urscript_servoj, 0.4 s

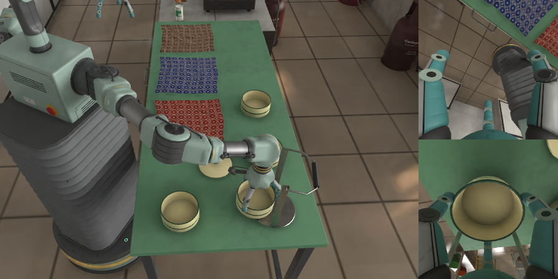R joints 79 118 -100 73 -105 87 118, 62 -773 880, 0 0 -100, 98 -19 0, 126, tips 0 -72 148, 60 34 148, -62 35 147. L joints 119 21 -98 84 -104 118 -68, 507 90 1141, 0 0 -100, 0 -100 0, 142, tips 0 82 147, 71 -41 147, -71 -41 147. Torso joints 347. Base. Camera -576 -898 1847, 61 29 -74, 44 -90 1
servoj([1.3831, 2.0517, -1.7403, 1.2654, -1.8251, 1.5195, 2.0666]) # right
rq_move(29) # right
set_thumb([0.000, -0.072, 0.148]) # right
set_index([0.060, 0.034, 0.148]) # right
set_middle([-0.062, 0.035, 0.147]) # right
servoj([2.0699, 0.3738, -1.7033, 1.4585, -1.8149, 2.0660, -1.1894]) # left
rq_move(0) # left
set_thumb([0.000, 0.082, 0.147]) # left
set_index([0.071, -0.041, 0.147]) # left
set_middle([-0.071, -0.041, 0.147]) # left
set_torso([0.347])
set_base([0.000, 0.000, 0.0000])

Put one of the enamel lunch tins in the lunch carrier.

servoj([1.4051, 1.9007, -1.7759, 0.9564, -1.7727, 1.5532, 1.8909]) # right
rq_move(56) # right
set_thumb([-0.002, -0.058, 0.149]) # right
set_index([0.034, 0.023, 0.150]) # right
set_middle([-0.032, 0.019, 0.149]) # right
servoj([2.0689, 0.3750, -1.7030, 1.4602, -1.8152, 2.0652, -1.1886]) # left
